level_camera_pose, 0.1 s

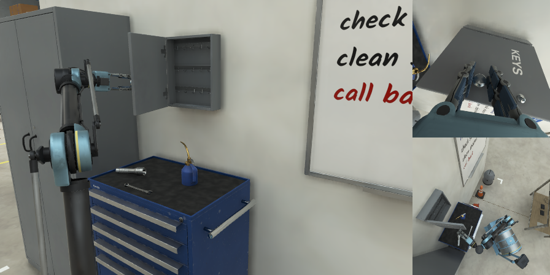R -358 92 1411, 81 10 57, 8 -100 6, 34. Camera 577, 0 25 97, 100 1 0
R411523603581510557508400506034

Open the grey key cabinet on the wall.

R400523610585511552509401506000
